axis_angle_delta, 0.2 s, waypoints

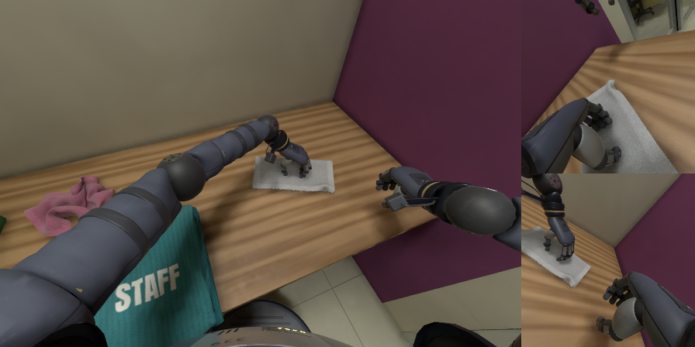R 410 -320 162, 17 -2 -98, 98 -5 17, 30, tips 15 24 124, 21 69 125, 4 70 125, -12 70 122, -27 72 109. L 592 -122 22, 0 0 -100, 10 100 0, 42, tips 15 -18 124, 21 -75 125, 4 -75 125, -12 -76 121, -28 -78 110. Base. Head 0 52. Camera 126 0 612, 62 0 -78, 0 -100 0

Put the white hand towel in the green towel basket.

right position: 0.0 0.0 0.0; gripper: 3.0; thumb: 0.0 0.0 0.0; index: 0.0 0.0 0.0; middle: 0.0 0.0 0.0; ring: 0.0 0.0 0.0; little: 0.0 0.0 0.0
left position: 0.0 0.0 -0.2; rotation: 0.18 -0.87 -0.47 0.1; gripper: 4.2; thumb: 0.0 0.0 0.0; index: 0.0 0.0 0.0; middle: 0.0 0.0 0.0; ring: 0.0 0.0 0.0; little: 0.0 0.0 0.0
base: 0.0 0.0 0.0
